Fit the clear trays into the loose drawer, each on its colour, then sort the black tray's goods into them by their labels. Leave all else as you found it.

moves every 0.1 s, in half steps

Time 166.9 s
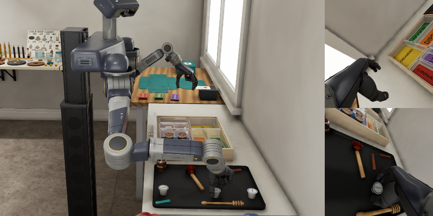C519 R550676545500600500549500587047t515516624i524578625m507578625r490540566l479539560e463625517 L535633741500600500403500525071t515496624i524411626m506411625r490460566l479461560e447626752

hold
hold
Rt500504500i500496500m500496500
Rt500512500i500488500m500488500
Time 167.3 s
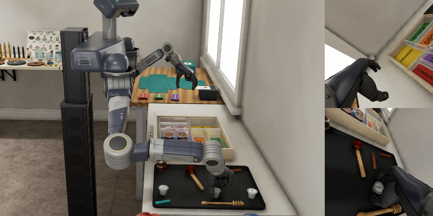C519 R550678544500600500549500587043t515518624i524576626m507576625r490540566l479539560e463625517 L535633741500600500403500525071t515496624i524411626m506411625r490460566l479461560e447626752

Ri500488500m500488500
Rt500511500i500488500m500489500
Rt500503500i500494500
Rt500501499i500499499m500499499
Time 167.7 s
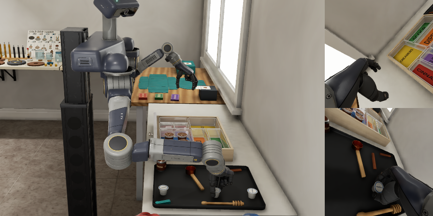C519 R550678545500600500549500587024t515526625i524564626m507565626r490540566l479539560e463625517 L535633741500600500403500525071t515496624i524411626m506411625r490460566l479461560e447626752

Rt501506498i499499499m499498498r500500498l500500499
Rt501511497i499497499m499496498r500500497l500500497
Ri499496499
Rt500506499r500500497l501500497
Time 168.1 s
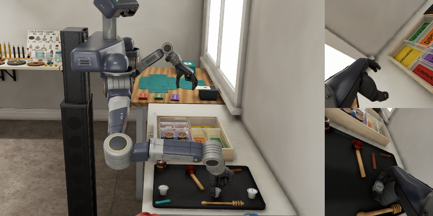C519 R550678544500600500549500587022t515528624i523565625m506565625r491540563l479539557e463625517 L535633741500600500403500525071t515496624i524411626m506411625r490460566l479461560e447626752

Ri500496499r500500497
Rl500500498
Rr499500497l500500498
R498494500
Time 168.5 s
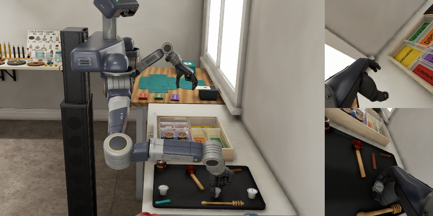C519 R550678544500600500549500587022t515527624i524564625m506565625r490540560l479539554e463625517 L535633741500600500403500525071t515496624i524411626m506411625r490460566l479461560e447626752

R498476501r500501497l500501498
R499452506
R501430521e505472487
R501420544r499501499l500501499e512466485
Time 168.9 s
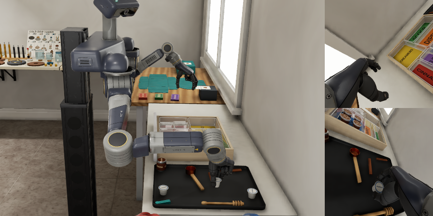C519 R550666548500600500549500587022t515527624i524564625m506565625r490541557l479540552e464621515 L535633741500600500403500525071t515496624i524411626m506411625r490460566l479461560e447626752

R505436571e519476490
R506462592e529488499
R507482603r500502499l500501499e536496505
R506494605e543500509
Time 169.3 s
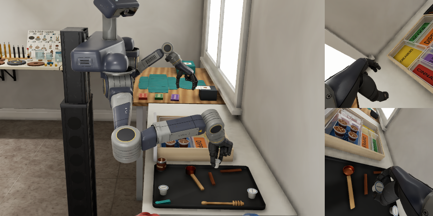C519 R551658565500600500549500587022t515527624i524564625m506565625r490542557l478541552e470617514 L535633741500600500403500525071t515496624i524411626m506411625r490460566l479461560e447626752

R506500605e548502512
R506500605e556502516
R506500605e563502522
R506498605500500498500e565500527
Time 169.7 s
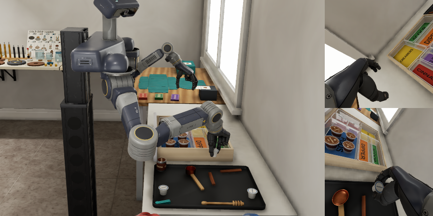C519 R553659592499600500549500587022t515527624i524564625m506565625r490543556l478542551e483618518 L535633741500600500403500525071t515496624i524411626m506411625r490460566l479461560e447627752

R506498605e568498532
R506498605e573496539
R506500605e575496548
R507500603e573494554
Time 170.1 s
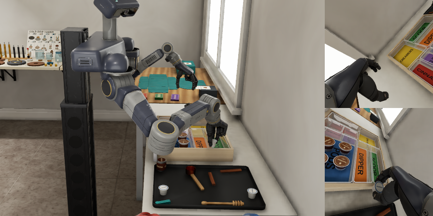C519 R555659615500600500549500587022t515527624i524564625m506565625r490543556l478542551e499616527 L535633741500600500403500525071t515496624i524411626m506411625r490460566l479461560e447626752

R507498603t500508498
R506498605t500509498i499496499
R506498605t500507498
R507498603t501508498m500495498e558492579
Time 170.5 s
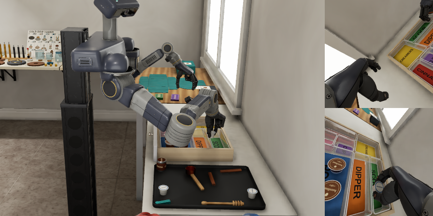C519 R557659639500600500549500587022t515528624i523564625m506565625r490543556l478542551e514616542 L535634741500600500403500525071t515496624i524411626m506411625r490460566l479461560e447626752

R507498603t501509498i499495499e554486582
R507498603t501510498e546488586
R507498603e539492592
R505498602m500494498e532490595
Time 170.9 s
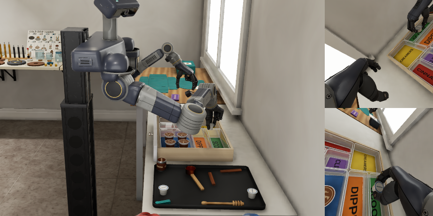C519 R559659663500600500549500587021t515528624i523564625m506565625r490543556l478542551e525613562 L535634741500600500403500525071t515496624i524411626m506411625r490460566l479461560e447627752

R505498602e525488597
R507500603e516488599
R507498603e509486603
R507500601e500488605
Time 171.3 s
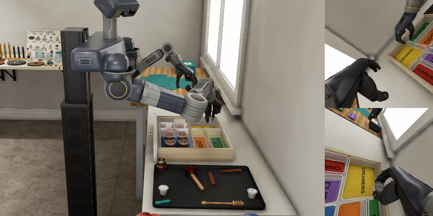C519 R561659686500600500549501587021t515528624i523564625m506565625r490543556l478542551e529610584 L535634741500600500403500525071t515496624i524411626m506411625r490460566l479461560e447626752

R505516594e490496598
R505532580e482504588
R503556546e481518559
R501572513
